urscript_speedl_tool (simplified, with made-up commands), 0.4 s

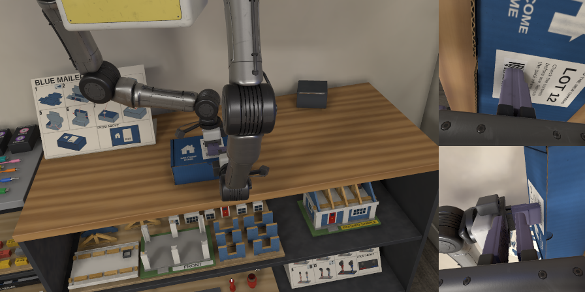R -42 698 950, -11 6 99, 1 100 -5, 13. L -86 737 1021, 0 100 0, -11 0 99, 0. Base. Camera 824, -5 58 82, 100 9 0

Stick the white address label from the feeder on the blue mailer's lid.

right: speedl(in_tool([0.000, 0.000, 0.000, 0.00, 0.00, 0.00]), a=5)
right: rq_move(219)
left: speedl(in_tool([-0.001, -0.001, -0.029, 0.00, 0.00, 0.00]), a=5)
left: rq_move(255)
set_base([0.000, 0.000, 0.000])
